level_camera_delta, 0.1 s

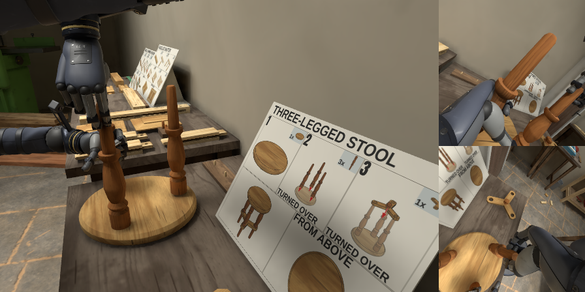R -220 162 567, -7 93 36, 17 37 -91, 18, tips 15 31 124, 23 62 125, 6 65 126, -10 40 64, -21 40 58. L -245 283 677, 52 12 -85, -85 16 -50, 44, tips 0 28 112, 19 -31 80, 6 -32 77, -8 -25 78, -18 -30 93. Base. Camera 437, -1 37 93, 100 2 0

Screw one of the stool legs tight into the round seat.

R499500501501547500485t504530487i498488496m499483492r500500497l501500497 L500503500500500500500t499500501i500500501m500499495r500500494l503500500 B500500500
